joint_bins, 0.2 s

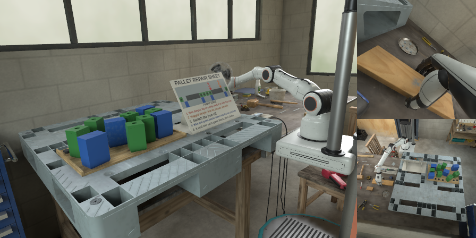R joints 22 65 43 10 45 -47, 881 -257 872, 0 0 -100, 100 1 0, 101, tips 21 7 177, 29 128 178, 6 130 178, -18 129 173, -38 129 154. Torso joints 522. Base. Camera -329 1265 1396, 72 -63 -28, -67 -74 -6

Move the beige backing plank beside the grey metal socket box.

128 129 127 128 128 128 175 128 127 127 128 127 127 128 127 128 128 128 128 128 128 128 128 128 128 128
